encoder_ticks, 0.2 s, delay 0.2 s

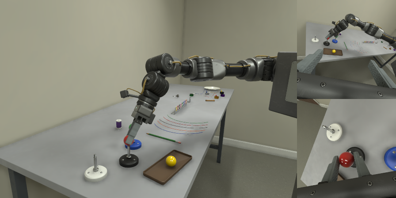R joints 89 9 -72 31 -66 -19 -60, 813 -172 936, 51 12 -85, -20 -94 -26, 35. L joints 91 57 -55 86 -64 47 -105, 571 274 1206, 16 -94 -30, -97 -21 12, 110. Torso joints 662. Camera 991 413 1225, -38 -89 -24, -92 39 1
3061,2146,1229,2405,1302,1835,1362,35,3088,2700,1418,3022,1321,2583,850,110,662

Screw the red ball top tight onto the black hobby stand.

3019,2144,1404,2401,1290,1691,1878,32,3087,2700,1419,3024,1322,2583,851,110,662
